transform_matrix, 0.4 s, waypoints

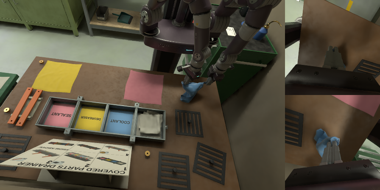R 325 74 125, 0 1 -100, -88 -47 -1, 3. L 286 234 92, 1 0 -100, 99 16 1, 3. Base. Camera 890 -208 812, -53 2 -85, -9 99 8
right matrix: 0.467 -0.884 0.004 0.325 -0.884 -0.467 0.006 0.074 -0.004 -0.006 -1.000 0.125; gripper: 0.003
left matrix: -0.164 0.986 0.009 0.286 0.986 0.164 0.002 0.234 0.000 0.009 -1.000 0.092; gripper: 0.003
base: 0.000 0.000 0.000

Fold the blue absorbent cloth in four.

right matrix: 0.416 -0.910 0.004 0.336 -0.910 -0.416 0.007 0.055 -0.005 -0.007 -1.000 0.165; gripper: 0.001
left matrix: -0.006 1.000 0.000 0.317 1.000 0.006 0.001 0.227 0.001 0.000 -1.000 0.152
base: 0.000 0.001 0.000
